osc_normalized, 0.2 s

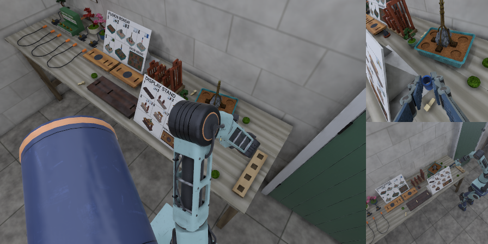R 519 194 179, 43 60 -67, 81 -58 0, 20. Base. Camera -15 -9 1026, 45 35 -82, 60 -80 -1

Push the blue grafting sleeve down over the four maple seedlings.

[0.214, 0.092, 0.171, -0.003, 0.011, -0.130, 1.00, 0.000, 0.000, 0.000]
